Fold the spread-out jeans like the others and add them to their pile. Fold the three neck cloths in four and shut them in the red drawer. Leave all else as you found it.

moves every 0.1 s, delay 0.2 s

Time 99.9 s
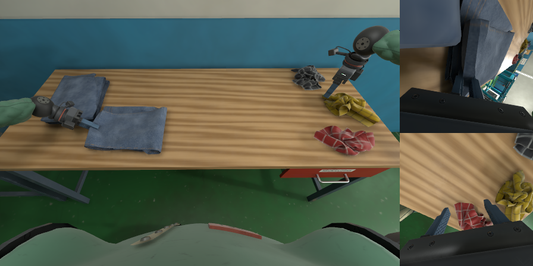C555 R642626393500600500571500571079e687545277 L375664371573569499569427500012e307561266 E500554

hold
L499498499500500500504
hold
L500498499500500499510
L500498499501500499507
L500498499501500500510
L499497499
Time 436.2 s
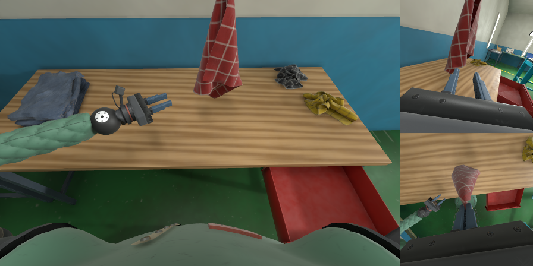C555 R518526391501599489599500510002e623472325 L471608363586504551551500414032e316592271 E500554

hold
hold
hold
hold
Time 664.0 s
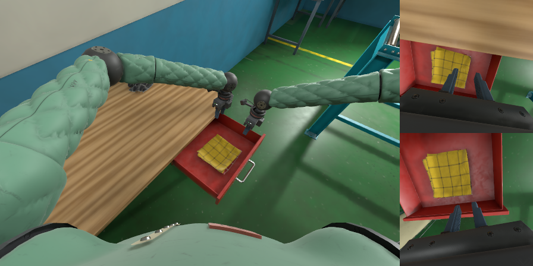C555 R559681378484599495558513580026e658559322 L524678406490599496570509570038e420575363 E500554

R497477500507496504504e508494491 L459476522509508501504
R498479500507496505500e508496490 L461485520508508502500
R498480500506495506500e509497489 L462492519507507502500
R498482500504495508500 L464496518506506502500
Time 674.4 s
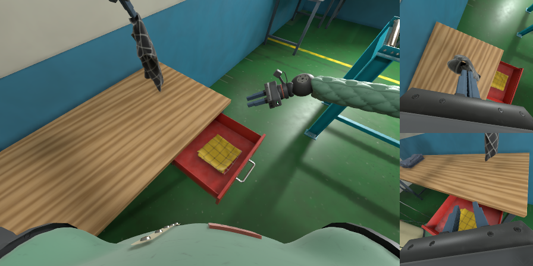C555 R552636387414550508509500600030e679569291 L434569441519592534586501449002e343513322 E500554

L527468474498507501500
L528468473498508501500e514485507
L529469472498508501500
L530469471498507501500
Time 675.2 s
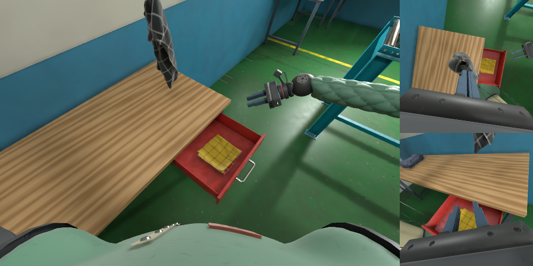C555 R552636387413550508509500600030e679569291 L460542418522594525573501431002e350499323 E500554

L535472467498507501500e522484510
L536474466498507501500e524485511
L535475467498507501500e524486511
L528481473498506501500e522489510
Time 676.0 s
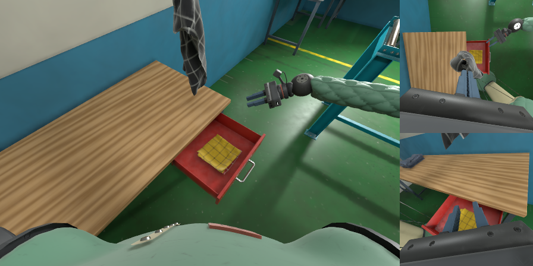C555 R552636387413550508509500600030e678569292 L488521393520597515558501419002e364484326 E500554

hold
hold
hold
hold
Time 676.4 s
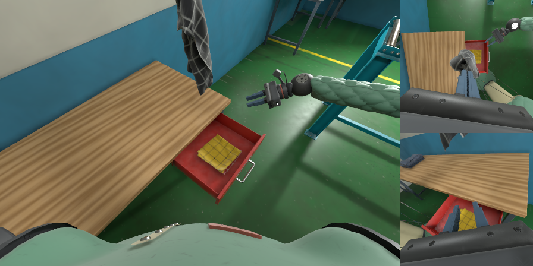C555 R552636387414550508509500600030e679569292 L488521392521597515558500418002e365483325 E500554

hold
hold
hold
hold
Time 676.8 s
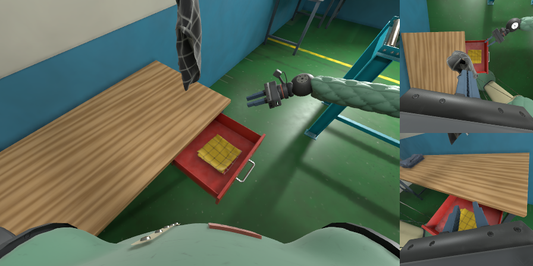C555 R552636387413550508509500600030e679569292 L489521392521597515558500418002e365483326 E500554

hold
hold
hold
hold
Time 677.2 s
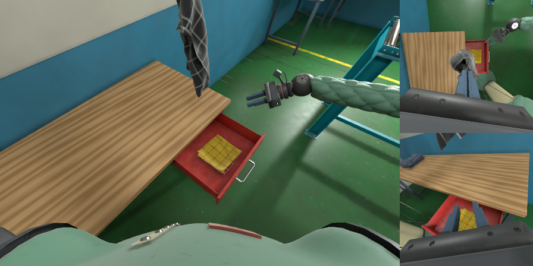C555 R552636387414550508509500600030e679569292 L488521392521597515558500418002e365483326 E500554

hold
hold
hold
hold
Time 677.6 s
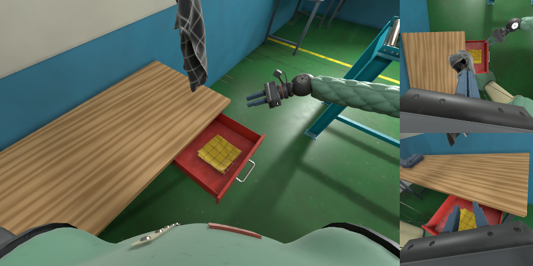C555 R552636387414550508509500600030e679569292 L489521392521597515558500418002e365483326 E500554

hold
hold
hold
hold
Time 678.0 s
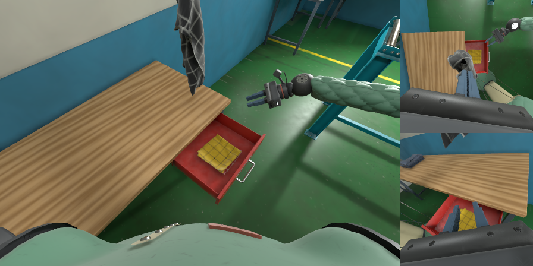C555 R552636387414550508509500600030e679569292 L488521392521597515558500418002e365483326 E500554

hold
hold
hold
hold
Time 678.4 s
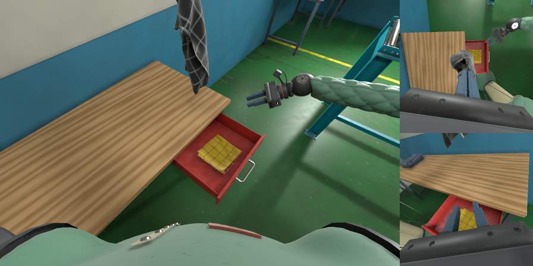C555 R552636387414550508509500600030e679569292 L488521392521597515558500418002e365483326 E500554

hold
hold
B500500502
B500500510
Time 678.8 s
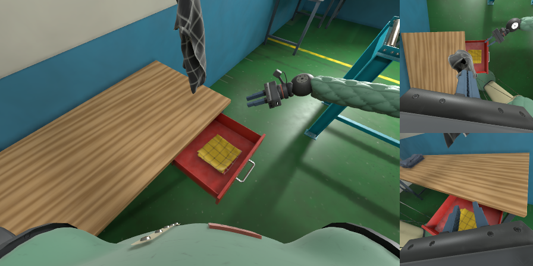C555 R552636387414550508509500600030e679569292 L488521392521597515558500418002e365483326 E500554

B500500521
B500500532
B500500542
B500500551
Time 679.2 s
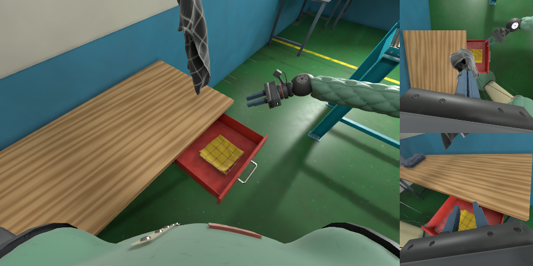C555 R552636387413549508509500600030e678569292 L488521392521597515558500418002e364483326 E500554

B500500559
B500500567
B500500572
B500500576
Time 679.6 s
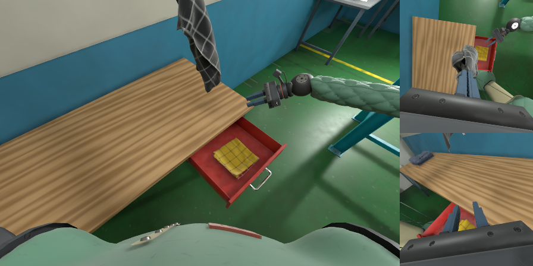C555 R551636387414550508509500600030e676569296 L488521392521597515558500418002e362483322 E500554

B500500578
B500500578
B500500576
B500500575
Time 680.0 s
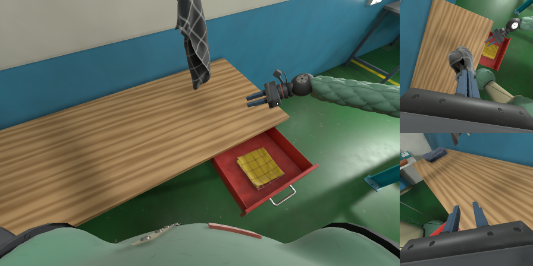C555 R552636387413550508509500600030e678569291 L488521392521597515558500418002e365483325 E500554

B500500573
B500500564
B500500560
B500500552
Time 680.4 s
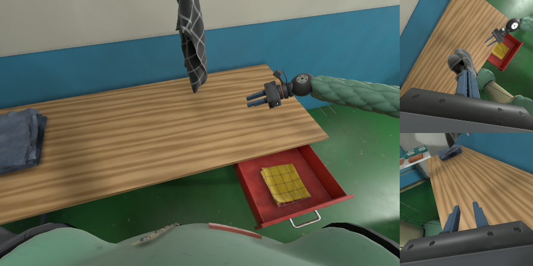C555 R552636387414550508509500600030e679569291 L489521392521597515558500418002e365483325 E500554

B500500543
B500500532
B500500522
B500500512
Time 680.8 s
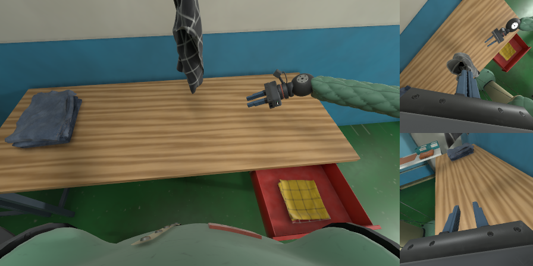C555 R552636387414550508509500600030e679569291 L489521392521597515558500418002e366483325 E500554

hold
hold
hold
hold
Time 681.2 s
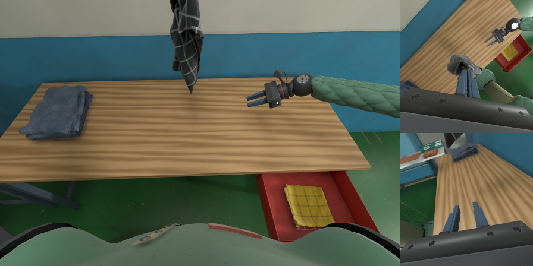C555 R552636387414550508509500600030e679569291 L489521392521597515558500418002e366483326 E500554

hold
hold
hold
hold
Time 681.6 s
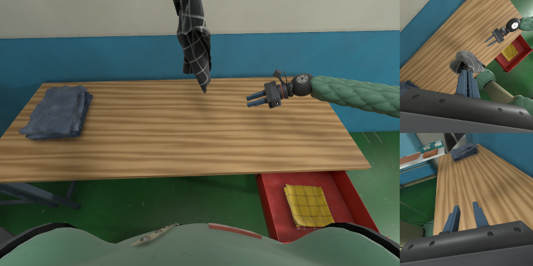C555 R552636387413550508509500600030e678569292 L488521392521597515558500418002e365483326 E500554

hold
hold
hold
hold
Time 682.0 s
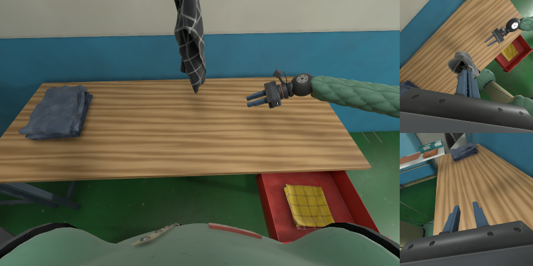C555 R552636387414550508509500600030e679569292 L489521392521597515558500418002e365483326 E500554

R492494498500500503500
R484489498501499507500
R475485497501498511500
R469481496501498515500
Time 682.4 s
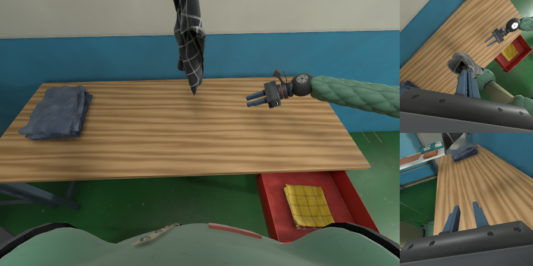C555 R551635387413548508509500600030e678569292 L488521392521597515558500418002e365483326 E500554

R467479496501498516500
R467479496501498516500e484544507
R467479496501498516500e482552503
R468480496501499516500e479555502
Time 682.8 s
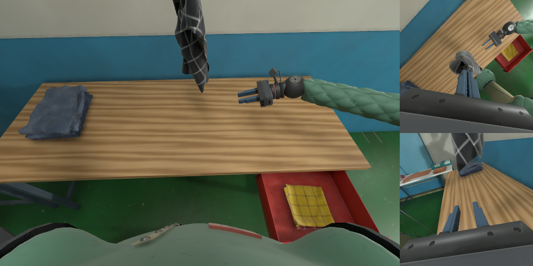C555 R539628386405530505506500600030e675579294 L488521393521597515558500418002e365483326 E500554

R475483497501499513500e480547502
R481488497500499509500e482539501
R490492498500500505500
hold
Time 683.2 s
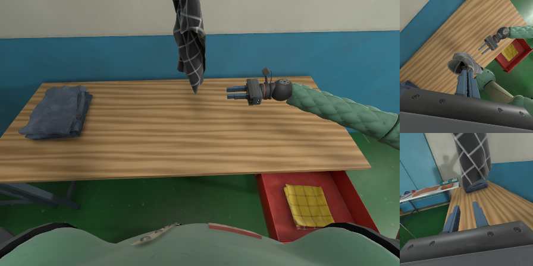C555 R526620385400508503503500600030e669599293 L489521392521597515558500418002e365483326 E500554

hold
hold
hold
hold
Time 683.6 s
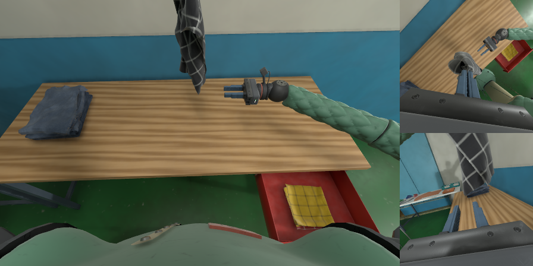C555 R524619384400504503503500600030e667604293 L489521392521597515558500418002e365483326 E500554

R497499500
hold
hold
R498498498
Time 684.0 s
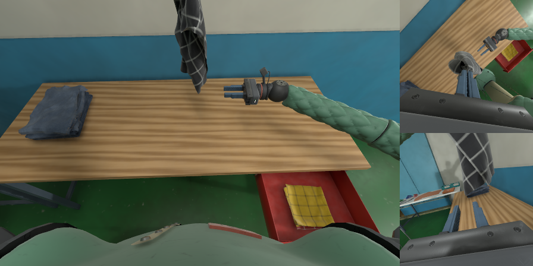C555 R524619385400504503503500600030e667604293 L489521392521597515558500418002e365483326 E500554

hold
hold
R499499499
hold
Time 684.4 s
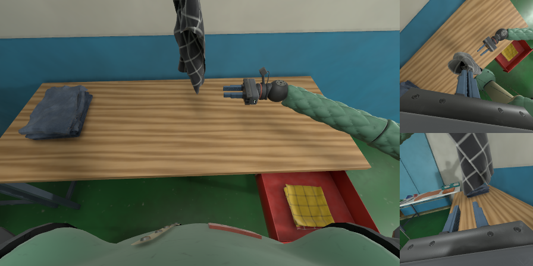C555 R523619385400504503503500600030e667604293 L489521392521597515558500418002e365483326 E500554

hold
hold
hold
hold
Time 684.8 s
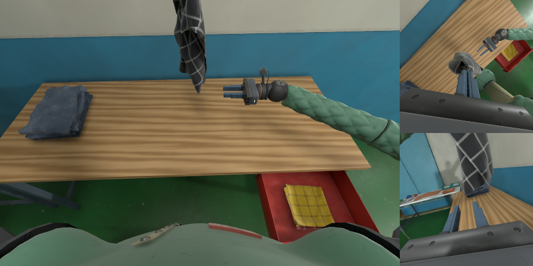C555 R523619385400504503503500600030e667604293 L489521392521597515558500418002e365483326 E500554

hold
hold
hold
hold
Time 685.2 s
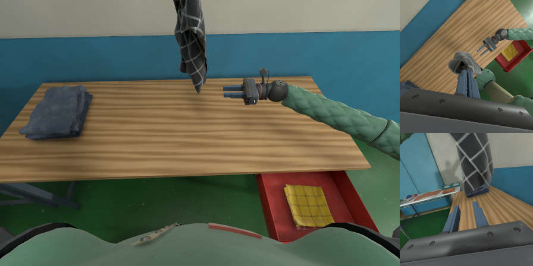C555 R523619385400504503503500600030e667604293 L489521392521597515558500418002e365483326 E500554

hold
hold
hold
R497497499500500502500 L499496498500503500500
R495494499500500504497e489519501 L499493498500506500500
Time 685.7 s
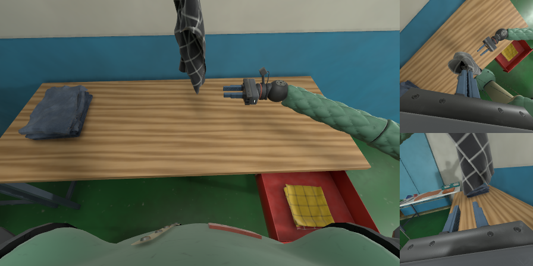C555 R523619385400504503503500600030e667604293 L489521392521597515558500418002e365483326 E500554

R493492498501500507500e485529498 L499491499500508500500
R491490498501500509500e481537496 L498488499500511500500
R490490498500500510500e477541495 L498487498500512500500
R489490497500500510500e474542494 L498487498500513500500
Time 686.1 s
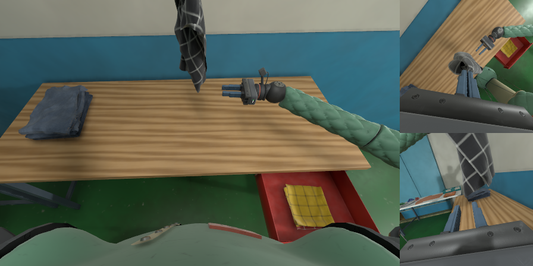C555 R521617385400496503503500600027e664610292 L489518393522597513549500413002e366484326 E500554

R489490498501500510500e473540494 L499487498500513500500
R489490498501500510500e470541494 L499488498500512500500
R490491498500500510500e468540493 L499488499500512499500
R490491498500500509500e466540493 L498487499500512500500
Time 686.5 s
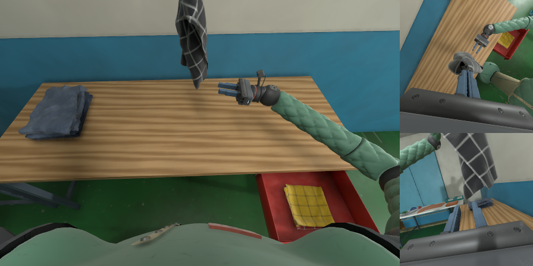C555 R517613384402481502502500600027e655627288 L489513392524597508531500405002e366485328 E500554

R489491498500500509500e463539493 L498487498501512500500
R489491498500500510500e460539493 L499487498501513500500
R489491497500500510500e459537493 L499487498500513500500
R489491497500500510500e456536493 L499488498500513500500
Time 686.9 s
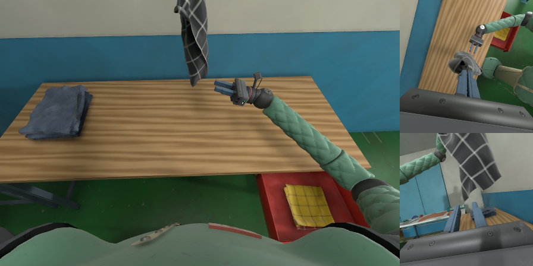C555 R514610384405469502502500600027e642643283 L489509392525597504516500401002e368486329 E500554

R489491498501500510500e454533494 L499487498500512500500
R489491498501500510500e452531494 L499488498500512500500
R488492497500500510500e449530493 L499488499500512500500
R488492498500500509500e448527493 L499487499500512500500
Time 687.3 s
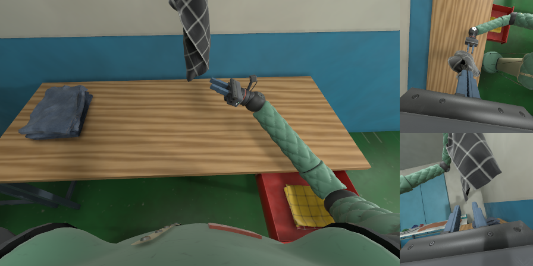C555 R509606383411454502502500600027e626658279 L489503392525597499494500400002e370486331 E500554

R489491498500499509500e447524494 L500487498500512500500
R489492497500499510500e445522494 L500487498500513500500
R489492497500500510500e443520494 L500487498500513500500
R489493498500500510500e445517494 L500487498500512500500
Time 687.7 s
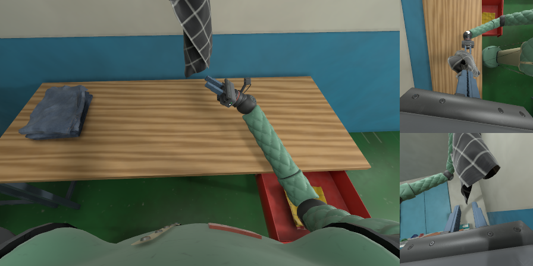C555 R505604383418443501502500600027e605670274 L489499392525597495478500402002e373487333 E500554

R491493498500500508500e459510498 L501490498500510500500
R494495498500500505500 L501493499500507500500
R498497499500500503500 L502496498500504500500
hold
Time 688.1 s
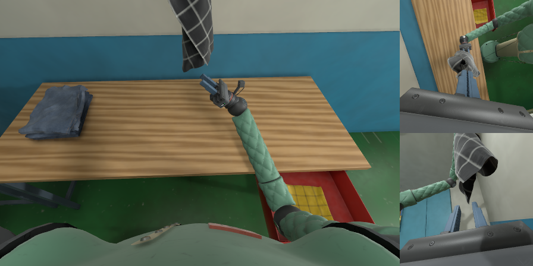C555 R500601382427432501501500600027e584678270 L489494392524597490460500409002e377487335 E500554

hold
hold
L501498499
hold
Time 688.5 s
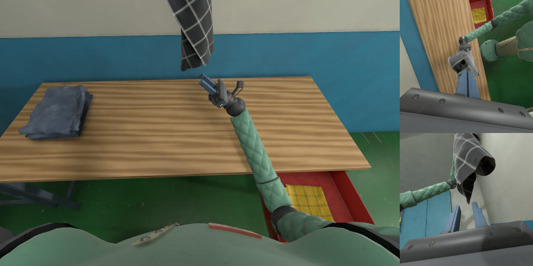C555 R499600382428431501501500600027e581678269 L489494392523597489458500409002e377487335 E500554

R501499498
R502498498
hold
hold
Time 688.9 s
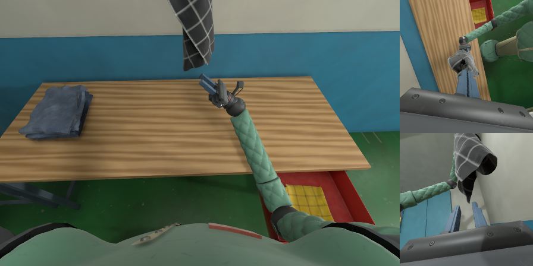C555 R500601382428431501501500600027e582678269 L489494393524597489458500409002e377487335 E500554

R501499499
hold
hold
hold
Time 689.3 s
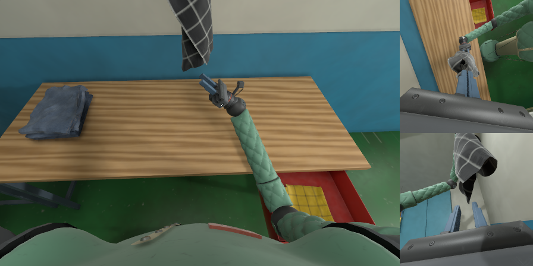C555 R500600382428431501501500600027e582678269 L489494393523597489458500409002e377487335 E500554

hold
hold
hold
hold
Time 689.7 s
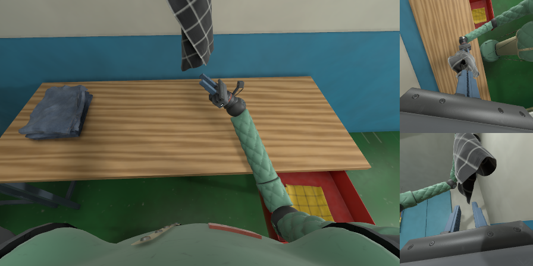C555 R500600382428431501501500600027e582678269 L489494393523597489458500409002e377487335 E500554

hold
hold
hold
hold
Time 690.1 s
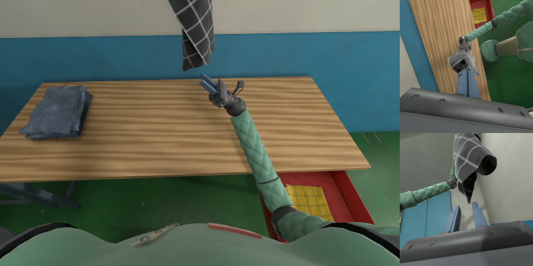C555 R500600382428431501501500600027e582678269 L489494393523597489458500409002e377487335 E500554

hold
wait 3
R498495499500500500497
R494490499
R490486499
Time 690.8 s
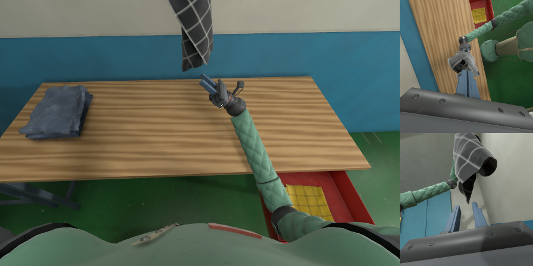C555 R500600382428431501501500600027e582678269 L489494393523597489458500409002e377487335 E500554

R487484498
R487484498
R489485499
R490486499
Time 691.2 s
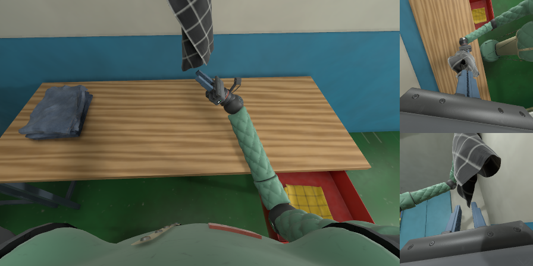C555 R495595382428431501501500600024e579678272 L489494393523597489458500409002e377487335 E500554

R490488499e496496513
R491490499
R492491499
R494492499
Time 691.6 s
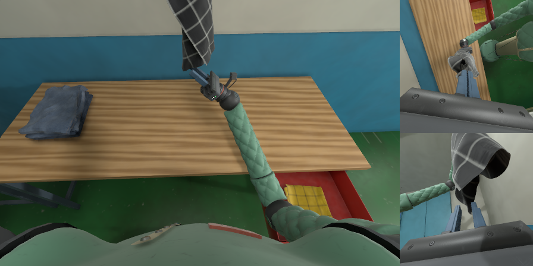C555 R490590382428431501501500600024e577677275 L489494393524597489458500409002e377487335 E500554

R496494498
hold
R501498499
R502498499500500500489
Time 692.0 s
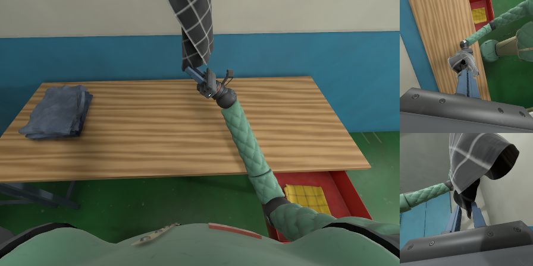C555 R487587382428431501501500600024e576676277 L489494393524597489458500409002e377487335 E500554

hold
hold
hold
R501498498501500500487
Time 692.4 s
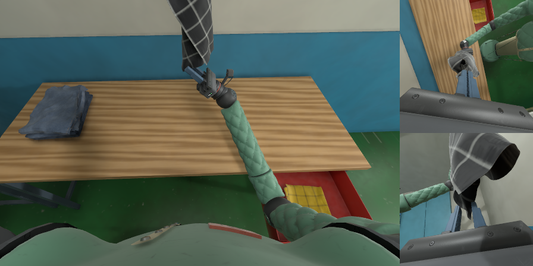C555 R487587382428431501501500600015e576676277 L489494393524597489458500409002e377487335 E500554

hold
R501499499
R501499499
hold
hold
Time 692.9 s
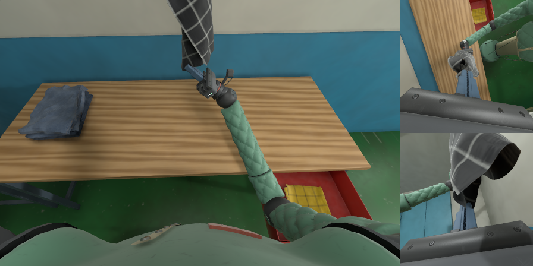C555 R487587382428431501501500600002e576676277 L489494393524597489458500409002e377487335 E500554

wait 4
R503498499500500497500 L496500499500499499500
R505498499500500494500 L490502499500498498500
R508497499500500490500 L483504500499497497500
R510497499500500488500 L477506501499497497500e483512496
R511496499500499487500 L476507501499497496500
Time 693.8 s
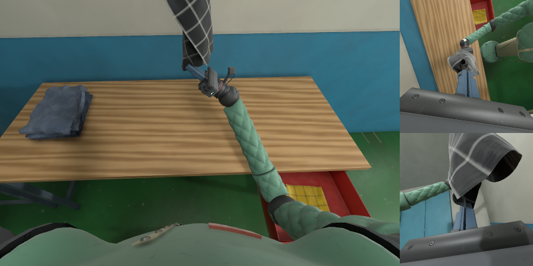C555 R488587382425434501501500600002e580675279 L487494393525596490459501409002e374488335 E500554

R510496498500499486500e547477522 L477507501499496496500
R510495499500500486500e548473522 L477509501498496496500
R511496499500500486500 L479510501498496496500
R511496499500499486500 L479511501499496496500
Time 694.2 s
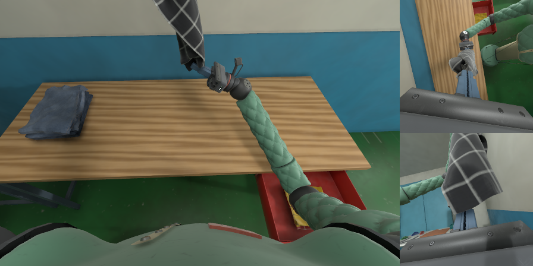C555 R492586383412452500500500600002e600667285 L475498394532594489465501406002e364493331 E500554

R510495499501500486500 L479511501499496496500
R509494499501500487500 L480512501498496496500
R509495499500499487500 L481512500498496496500e486514494
R510494499500499486500 L481512500499496496500
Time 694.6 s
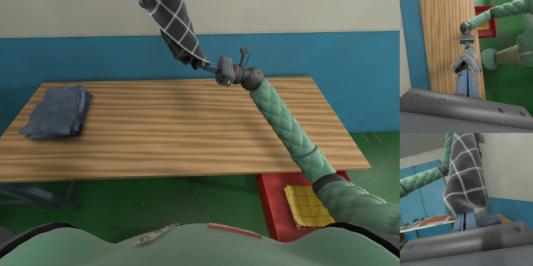C555 R496584383404471500500500600002e619655293 L465504395538592489471501404002e355501327 E500554

R509494498500500486500 L482512499499496497500
R509494498500500486500e529461519 L483514499499496496500
R509494499500499486500 L484515499499496496500
R509493499500499486500 L485515499499497496500
